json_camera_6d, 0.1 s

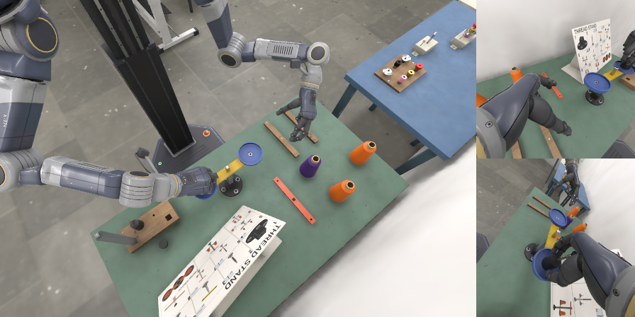R -115 80 727, 7 36 93, 89 -44 11, 39, tips 15 20 124, 24 73 125, 6 73 125, -10 40 66, -22 39 60. L 168 -115 808, -55 53 64, -38 -85 38, 96, tips 15 11 124, 24 -103 125, 6 -104 125, -10 -40 66, -22 -39 60. Base. Camera 900, -1 -40 -92
{"right": {"position": [-0.115, 0.080, 0.727], "rotation": [-0.452, -0.819, 0.353, 0.890, -0.443, 0.109], "gripper": 0.039, "thumb": [0.015, 0.020, 0.124], "index": [0.024, 0.073, 0.125], "middle": [0.006, 0.073, 0.125], "ring": [-0.010, 0.040, 0.066], "little": [-0.022, 0.039, 0.060]}, "left": {"position": [0.168, -0.115, 0.808], "rotation": [-0.745, 0.032, -0.666, -0.375, -0.846, 0.379], "gripper": 0.096, "thumb": [0.015, 0.011, 0.124], "index": [0.024, -0.103, 0.125], "middle": [0.006, -0.104, 0.125], "ring": [-0.010, -0.040, 0.066], "little": [-0.022, -0.039, 0.060]}, "base": [0.000, 0.000, 0.000]}

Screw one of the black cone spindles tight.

{"right": {"position": [-0.114, 0.079, 0.725], "rotation": [-0.767, -0.574, 0.286, 0.637, -0.736, 0.231], "gripper": 0.030, "thumb": [0.015, 0.024, 0.125], "index": [0.024, 0.068, 0.126], "middle": [0.006, 0.069, 0.125], "ring": [-0.010, 0.040, 0.066], "little": [-0.022, 0.039, 0.060]}, "left": {"position": [0.168, -0.115, 0.808], "rotation": [-0.745, 0.032, -0.666, -0.375, -0.846, 0.379], "gripper": 0.096, "thumb": [0.015, 0.010, 0.124], "index": [0.024, -0.105, 0.125], "middle": [0.006, -0.105, 0.125], "ring": [-0.010, -0.040, 0.066], "little": [-0.021, -0.039, 0.060]}, "base": [0.000, 0.000, 0.000]}
